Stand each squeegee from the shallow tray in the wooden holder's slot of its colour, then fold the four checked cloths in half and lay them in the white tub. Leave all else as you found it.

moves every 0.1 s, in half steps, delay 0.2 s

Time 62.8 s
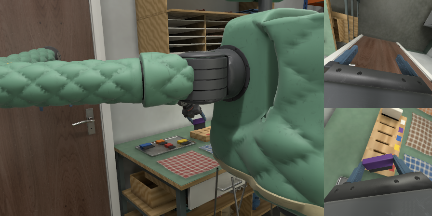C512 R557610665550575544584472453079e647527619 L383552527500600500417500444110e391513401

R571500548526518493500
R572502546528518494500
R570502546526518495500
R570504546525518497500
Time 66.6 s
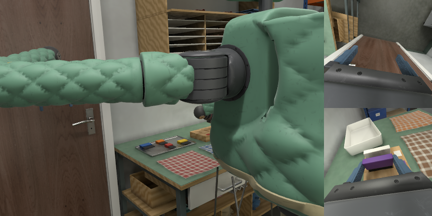C512 R598619694574542552558500418079e658533616 L383552527500600500417500444110e391513401

R503506499e476506505
R501504498
R501502498
R501502498
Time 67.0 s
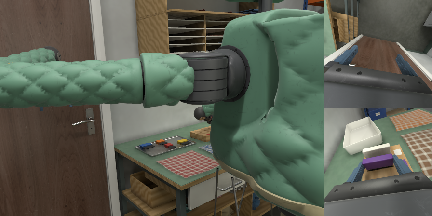C512 R598621694574542552558500418079e657533616 L383553527500600500417500444110e391514401

R503502499
R503502499
R503502499
R501502498
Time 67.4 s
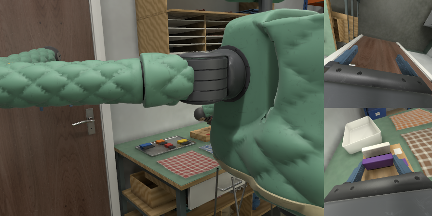C512 R598622694574542552558500418079e656534616 L383552527500600500417500444110e391514401

R501504498
R501506498
R503498499
hold
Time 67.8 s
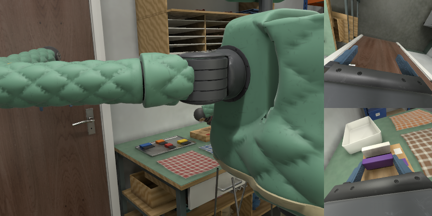C512 R598622694574542552558500418079e656534616 L383552527500600500417500444110e391513401

hold
hold
hold
hold
R503498499500500500520
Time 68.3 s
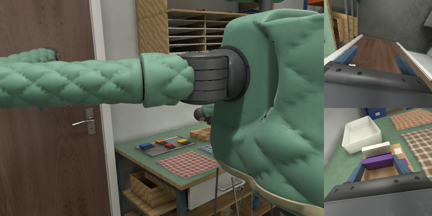C512 R598622694574542552558500418079e656534616 L383553527500600500417500444110e391514401

hold
hold
hold
hold
hold
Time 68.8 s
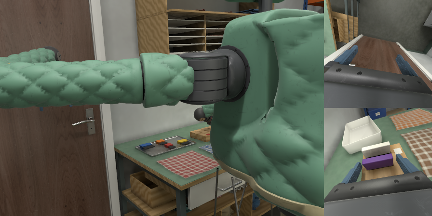C512 R598622694574542552558500418099e656534616 L383553527500600500417500444110e391514401

R499496497
R497492497
R494488493
R491482490
R486476486
R483472484
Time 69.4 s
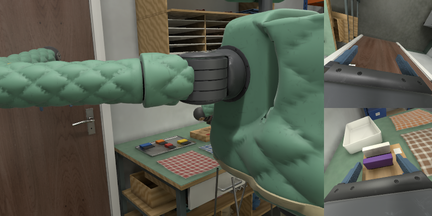C512 R597621693574542552558500418099e656534616 L383552527500600500417500444110e391514401

R477472482
R473472481497500501500
R466480478492494503500
R460486477486490503500
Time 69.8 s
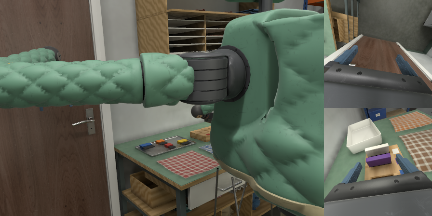C512 R592616690574542552558500418099e656532617 L383552527500600500417500444110e391514401

R451490476479484504500
R445490476474482505500e467490508
R441492474472482506500
R440492473472480506500
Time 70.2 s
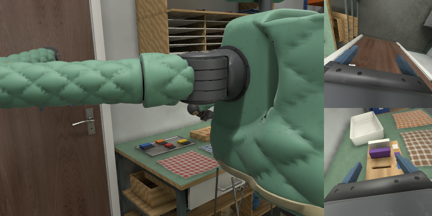C512 R584613686569549553563494423099e654531617 L383553527500600500417500444110e391514401

R439494471472480506500
R437494470472480506482
R434494471472480506500
R436496472472480506500
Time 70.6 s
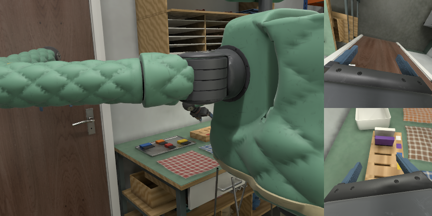C512 R572612680560561551574482435099e651528618 L383553527500600500417500444110e391513401

R436496472472480506500e454498507
R434496471470478505500
R434496471472478506500
R433498468471480508500
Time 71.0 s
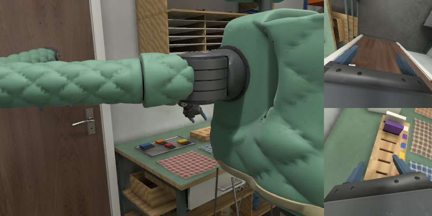C512 R555612674549575544584472454081e645527619 L383553527500600500417500444110e391513401

R434498467472480506500
R435498469472480506500
R431498468472480506500e443508503
R433500468472480506500e441508502
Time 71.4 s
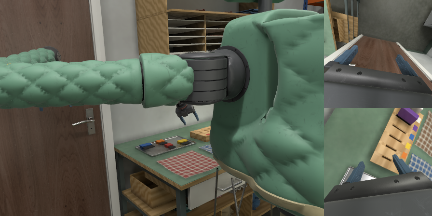C512 R541612667541585534591467473081e639527620 L383553527500600500417500444110e391514401

R432500466472480506500
R434502467472482506500
R433504464472482506500
R433506464474482507500
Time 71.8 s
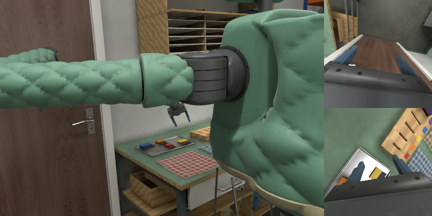C512 R526612660533592521594468494081e629528620 L383553527500600500417500444110e391514401

R433510464474480507500
R430510465474480507500e421524492
R432514466474482505500e418524488
R427516462474482505500e411528485
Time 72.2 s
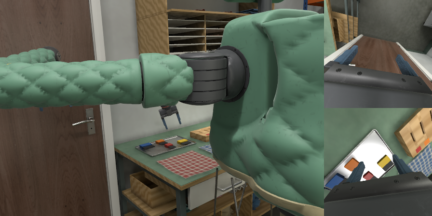C512 R513614654528596508595471511081e619533620 L383553527500600500417500444110e391514401

R427520462474480507500
R429518462474480507500
R433522464474482505500
R434522465474482505500
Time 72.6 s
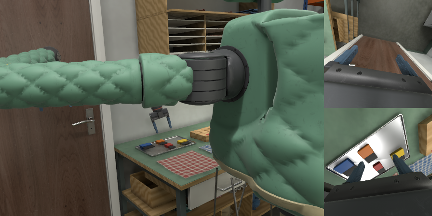C512 R495618646524597491593480531081e605537618 L383553527500600500417500444110e391513401

R439520469478484506500
R446518469481486505500e414530467
R452516474483488504500e417524466
R456514476483488504500e413524465
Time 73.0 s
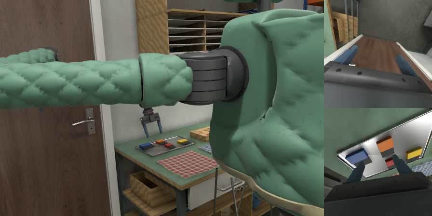C512 R481623639523595477589489545081e590544613 L383553527500600500417500444110e391513401

R465514479486490503500
R471510482490492503500
R477508486492494503500
R483504489493496501500
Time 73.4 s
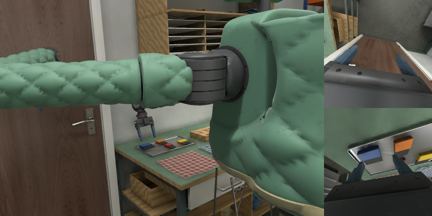C512 R472627634523592468585497553081e578547608 L383553527500600500417500444110e391513401

R489502491496496500500
R492500493497498501500
hold
hold
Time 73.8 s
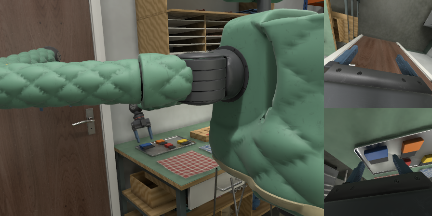C512 R468628632524591465583500556081e572550605 L383553527500600500417500444110e391513401

hold
R504500500500498500496
R503504499
R503508499
R503508499
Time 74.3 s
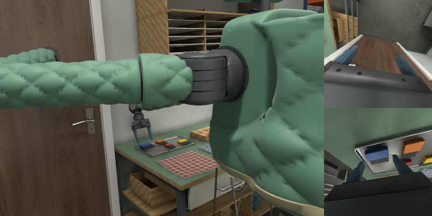C512 R468629632523591465583500556081e571550605 L383553527500600500417500444110e391513401

R503508499
R503508499
R503508499
R503506499
